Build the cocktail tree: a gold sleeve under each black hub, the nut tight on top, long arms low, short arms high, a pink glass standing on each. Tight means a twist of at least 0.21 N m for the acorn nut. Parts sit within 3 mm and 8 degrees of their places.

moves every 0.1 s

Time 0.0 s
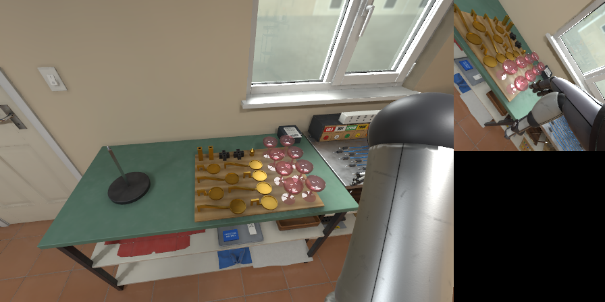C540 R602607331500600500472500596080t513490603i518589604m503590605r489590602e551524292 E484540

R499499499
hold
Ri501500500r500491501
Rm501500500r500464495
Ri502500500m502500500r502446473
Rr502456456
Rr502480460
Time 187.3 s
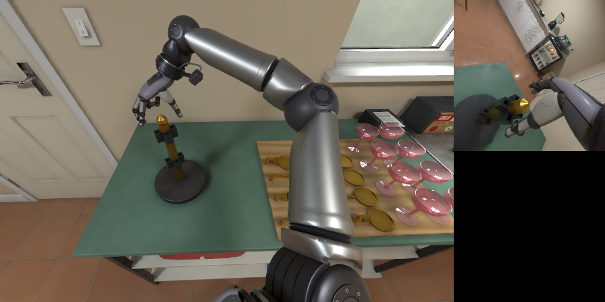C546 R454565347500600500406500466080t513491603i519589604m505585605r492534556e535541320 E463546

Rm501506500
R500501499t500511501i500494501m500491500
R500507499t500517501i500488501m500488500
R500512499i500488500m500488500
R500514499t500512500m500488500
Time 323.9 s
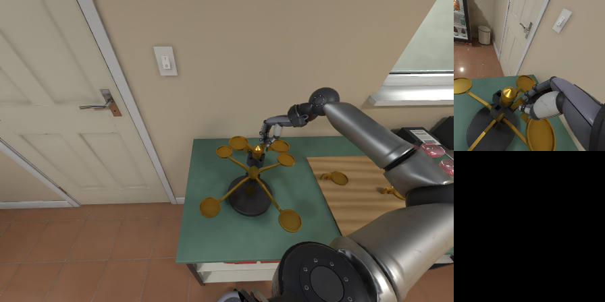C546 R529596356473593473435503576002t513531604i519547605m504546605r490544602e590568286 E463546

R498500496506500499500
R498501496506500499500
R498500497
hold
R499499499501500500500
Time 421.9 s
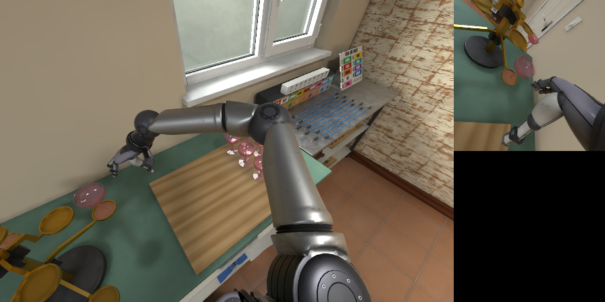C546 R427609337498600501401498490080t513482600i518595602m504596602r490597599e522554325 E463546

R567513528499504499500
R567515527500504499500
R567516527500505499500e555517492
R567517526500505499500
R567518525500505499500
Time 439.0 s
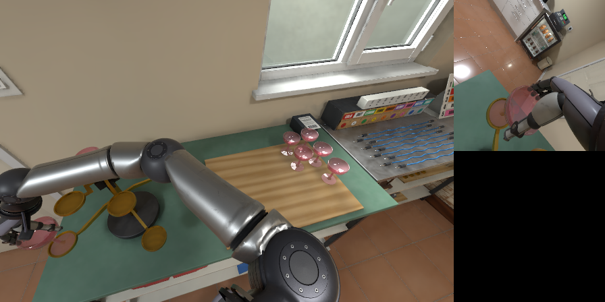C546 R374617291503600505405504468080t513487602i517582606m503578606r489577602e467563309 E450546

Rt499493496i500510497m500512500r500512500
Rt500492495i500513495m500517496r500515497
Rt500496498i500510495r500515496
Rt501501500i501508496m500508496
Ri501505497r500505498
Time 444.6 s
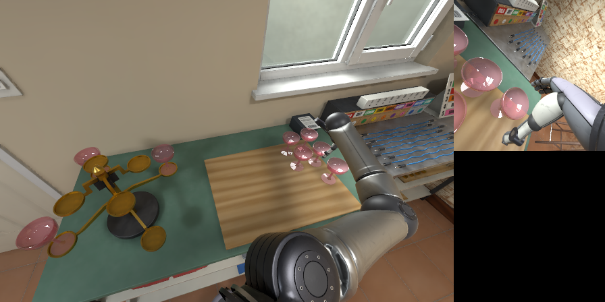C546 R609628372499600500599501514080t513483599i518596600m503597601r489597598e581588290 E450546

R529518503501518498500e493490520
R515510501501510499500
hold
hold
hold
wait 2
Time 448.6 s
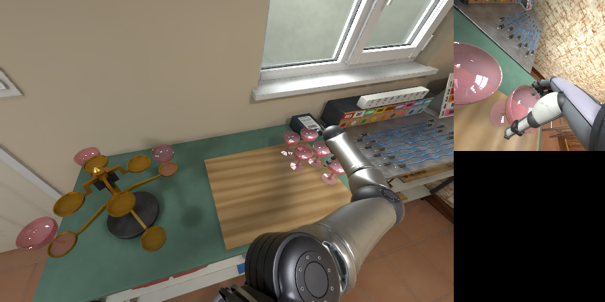C546 R614642372500600500600500501080t513489603i518590604m503580605r490578602e578587296 E450546

Rm500495500r500495500
Rt500504501i500498500m500499500r500502500
Rt500510503i500495502r500504500
Rt500516504i499492503m500498500
Rm500495500r500501500
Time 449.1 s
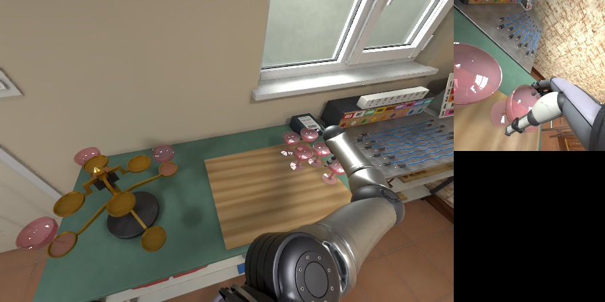C546 R614642372500600500600500501078t513493604i518588605m503581605r489580602e578587296 E450546

Rt499514503i500491503m500489500r500498500
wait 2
Rt499516503i499492502m501491499r500498500
hold
R498494500500499500500
R496483499500498500500
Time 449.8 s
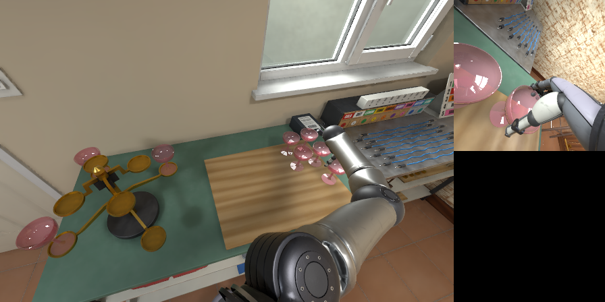C546 R614642372501600500600499501077t513492604i518585605m503578606r489578602e578587296 E450546

R488471499500493500500e506498489
R475461497500486500500
R463457495500477500500
R453458493500471500500
R448461492500468500500
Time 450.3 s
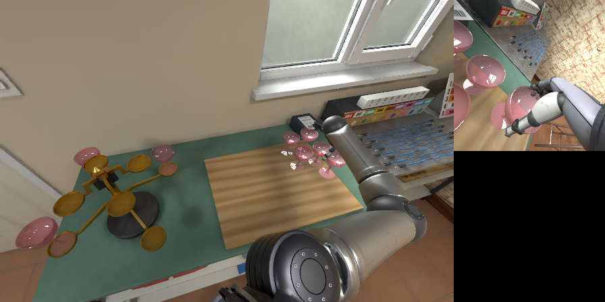C546 R603626370500600500597500525077t513492604i518585606m503578606r489578602e583585288 E450546

R445464492499466500500
R444467491499466500500e505501482
R443470490499465500500
R442472489500465500500
R442474489500464500500i499495501m501493499r501498500
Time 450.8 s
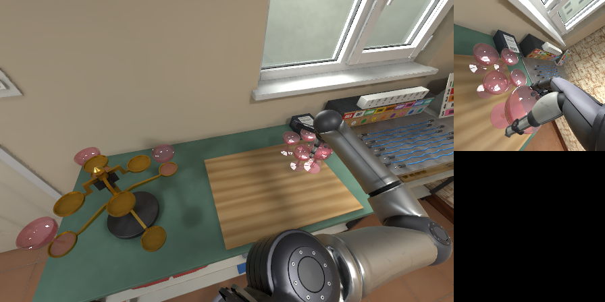C546 R579612366501600500571499570077t513492604i518585606m503578606r489578602e586585279 E450546

R442477488499464501500
R442479487499463501500
R442480486499463500500
R442481485500463500500
R442482484500464500500e498505506
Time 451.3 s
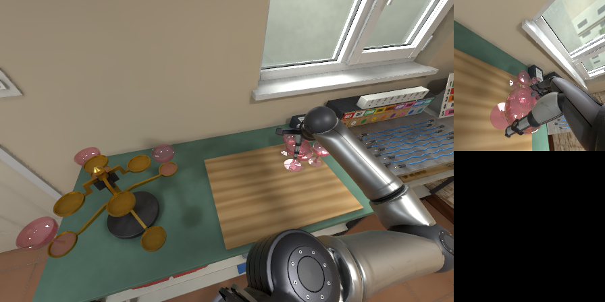C546 R554603361502600500523499597077t513492604i518586605m503578605r490578602e586584277 E450546

R442484483499464501500
R442485483499463501500
R442487482499463500500
R442488481500463500500
R443489480500463500500
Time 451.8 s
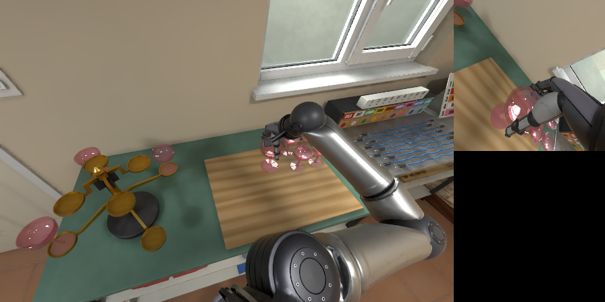C546 R530597353502600501468500595077t513492604i518586605m503578605r490578602e585585283 E450546

R444490479500463501500
R444491478500463501500t501516503i498495501r500498501
R445493477500463500500
R445494476500463500500
R446495475500463500500r499500500
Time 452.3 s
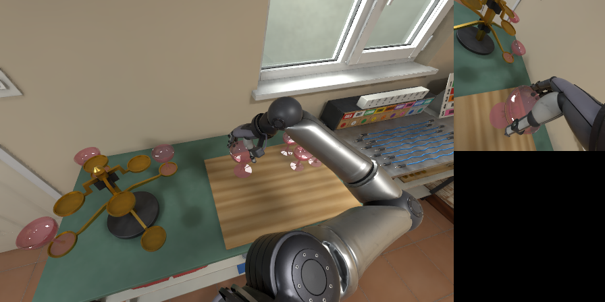C546 R505593343502600502422500562077t514492604i517586605m503578605r489577603e581582294 E450546

R447496474500463500500
R448498472500463500500
R448499471500463500500
R449500470499463500500t499516503i500495501r501499500
R450501469499463500500
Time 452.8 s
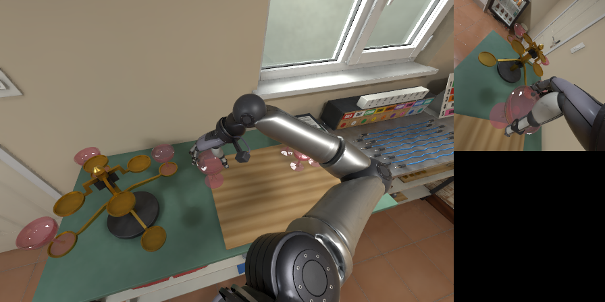C546 R483592331501600503400501510077t514492604i517586605m503578605r489578603e571576310 E450546

R451503468500463501500
R452505467500464501500
R453506465500464501500
R455507463500464500500
R456509462500463500500
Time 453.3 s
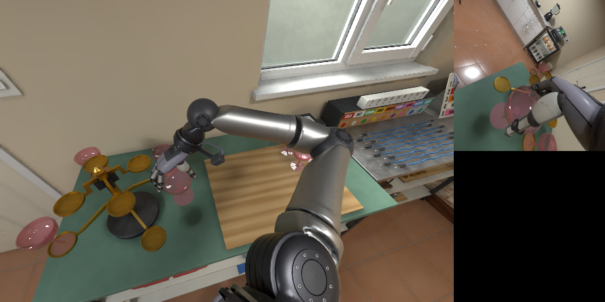C546 R462595316499600502411500455077t513492604i518586605m503578605r489578603e554566324 E450546

R458512460500463500500
R460515459500464501500
R464519459500466501500
R471521464500472501500e451500510
R481521473500480500500
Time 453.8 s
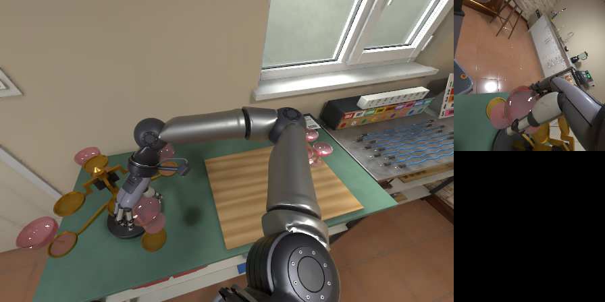C546 R445602299498600502446500416077t513492604i518586605m503578605r489578603e529560332 E450546

R490517484500489500500
R496510492500495501500
hold
hold
hold
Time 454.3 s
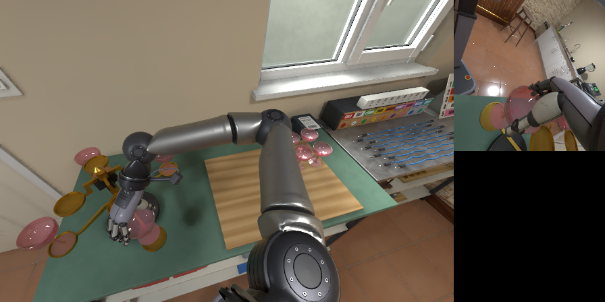C546 R443607295497600501455500410077t513492604i518586605m503578605r489578603e523562333 E450546

hold
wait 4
R501500498
Rt499515503i499497501m501493500r500499500
hold
hold
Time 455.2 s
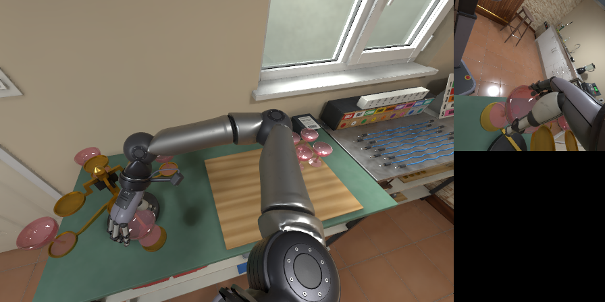C546 R443607295497600501455500411077t513493604i518586605m504579606r489578602e524562333 E450546

R500506499499500498500
R500513500497500498500
R501520501497500498500
R500522501498500499500
R500519500
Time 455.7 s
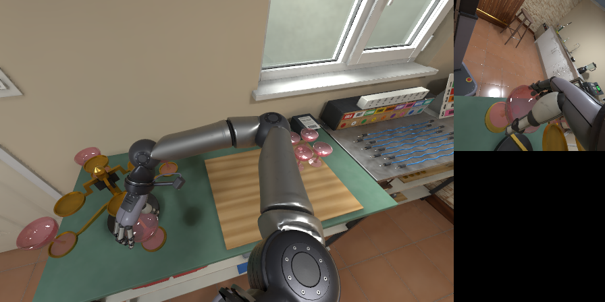C546 R443614295500600498455498411077t513493604i518586605m504579606r489578602e523564333 E450546

R500514499
R500508499
hold
hold
R500491499
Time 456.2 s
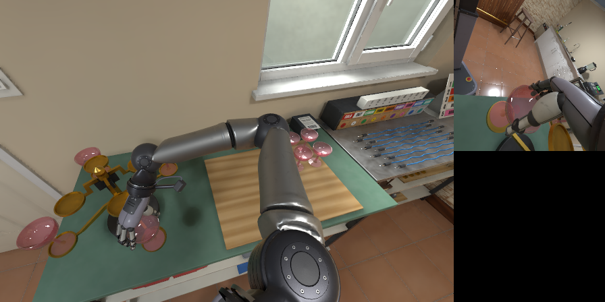C546 R443616295499600498455498411077t513492604i518586605m504579606r489578602e523565333 E450546

R499480499
R499471499
R499470498
R500479498
R500489499
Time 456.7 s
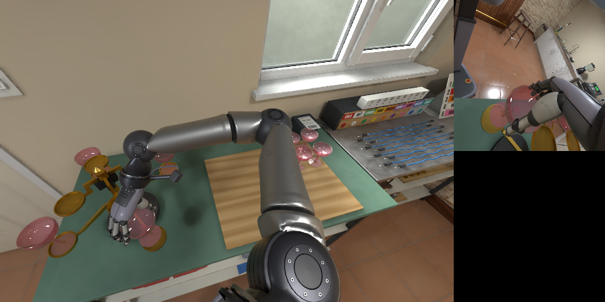C546 R443606295500600498455498411077t513493604i518586605m504579606r489578602e523562333 E450546

hold
hold
hold
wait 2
R500507499
R500515500501500501500
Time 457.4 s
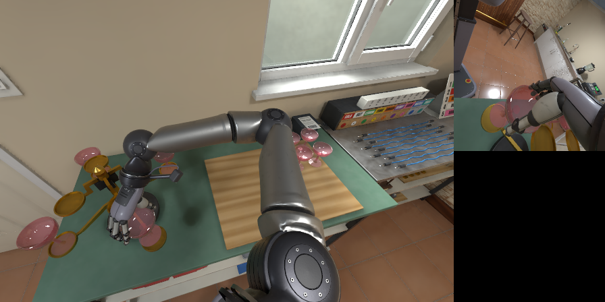C546 R443607295500600498455498411077t513493604i518586605m504579606r489578602e523561333 E450546

R500522500502500501500e501511501
R499524500
R499522499t500513502i500496501r499498500
R499517499
R500510499
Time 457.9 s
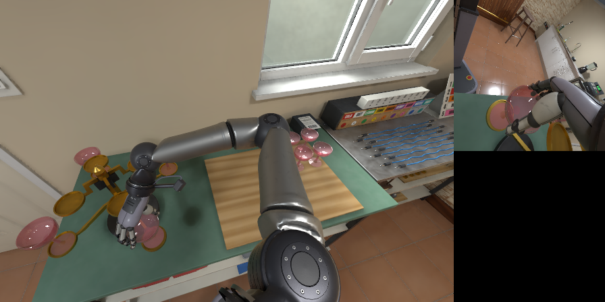C546 R443616295499600500455499411076t513493604i518586605m504578606r488577602e523565333 E450546

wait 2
Rm500492499r501498500
hold
Rt500509502i500498501m500494500
Rt500503501i500499500m501498500r500499500
Rt500499500i500501500m501501500r500501500
Rt500499500i500503499m500502500r499503500
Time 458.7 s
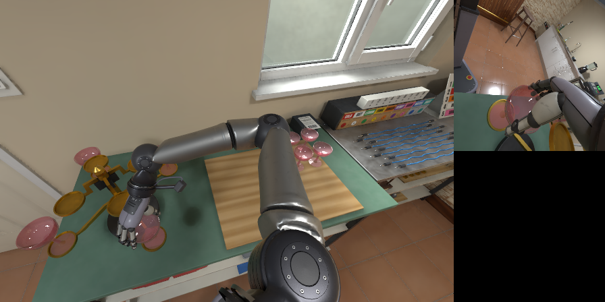C546 R443617295499600500455499411078t513491604i519585605m504579606r488577602e523565333 E450546

Rt500498499i500504498m500503500r500504500
Rt500497499i500505498m500504500r500505500
Rt500489495i499512494m500517496r501517496
Rt499491496i499508496m500515496
Ri499503498r501512496
